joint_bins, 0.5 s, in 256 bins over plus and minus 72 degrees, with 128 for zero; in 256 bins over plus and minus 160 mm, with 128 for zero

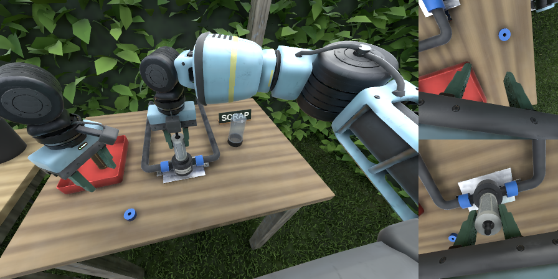R joints 131 9 -97 79 103 -88 -109, 531 3 132, 0 0 -100, -3 -100 0, 35. L joints 149 42 -115 114 109 -78 126, 457 194 138, 0 1 -100, -87 49 1, 56. Torso joints 385. Base. Camera 202 -18 452, 70 -15 -69, -21 -98 0

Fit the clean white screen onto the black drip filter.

128 128 128 128 128 128 128 59 120 123 122 146 114 142 149 120 128 128 128 128
